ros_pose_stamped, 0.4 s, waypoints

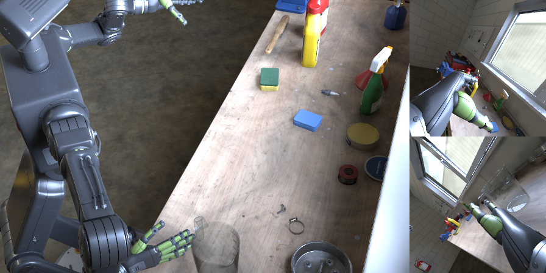R 167 -355 93, 54 84 0, 84 -54 5, 48, tips 69 88 87, 34 146 94, 5 155 100, -23 148 93, -49 123 83. L 492 125 381, 65 -66 -37, -75 -63 -20, 96, tips 15 12 123, 21 -106 124, 4 -106 125, -13 -107 122, -28 -104 102. Camera 54 -1158 1202, 23 67 -71, 92 -38 -6
right_pose: {position: {x: 0.1671, y: -0.3546, z: 0.0932}, orientation: {x: -0.611, y: -0.354, z: -0.628, w: 0.327}}
right_gripper: {position: 0.0477}
right_thumb: {thumb_x: 0.0686, thumb_y: 0.0877, thumb_z: 0.0867}
right_index: {index_x: 0.0342, index_y: 0.1458, index_z: 0.0935}
right_middle: {middle_x: 0.0055, middle_y: 0.1550, middle_z: 0.1005}
right_ring: {ring_x: -0.0231, ring_y: 0.1479, ring_z: 0.0931}
right_little: {little_x: -0.0494, little_y: 0.1234, little_z: 0.0826}
left_pose: {position: {x: 0.4919, y: 0.1254, z: 0.3813}, orientation: {x: 0.724, y: -0.400, z: 0.540, w: 0.158}}
left_gripper: {position: 0.0960}
left_thumb: {thumb_x: 0.0151, thumb_y: 0.0120, thumb_z: 0.1231}
left_index: {index_x: 0.0211, index_y: -0.1056, index_z: 0.1242}
left_middle: {middle_x: 0.0040, middle_y: -0.1062, middle_z: 0.1253}
left_ring: {ring_x: -0.0126, ring_y: -0.1069, ring_z: 0.1215}
left_little: {little_x: -0.0281, little_y: -0.1044, little_z: 0.1022}

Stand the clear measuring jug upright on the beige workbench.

right_pose: {position: {x: 0.1206, y: -0.3569, z: 0.1072}, orientation: {x: -0.609, y: -0.349, z: -0.632, w: 0.330}}
right_gripper: {position: 0.0469}
right_thumb: {thumb_x: 0.0689, thumb_y: 0.0878, thumb_z: 0.0864}
right_index: {index_x: 0.0341, index_y: 0.1459, index_z: 0.0940}
right_middle: {middle_x: 0.0055, middle_y: 0.1571, middle_z: 0.0974}
right_ring: {ring_x: -0.0234, ring_y: 0.1476, ring_z: 0.0929}
right_little: {little_x: -0.0494, little_y: 0.1239, little_z: 0.0820}
left_pose: {position: {x: 0.4923, y: 0.1255, z: 0.3811}, orientation: {x: 0.723, y: -0.399, z: 0.540, w: 0.159}}
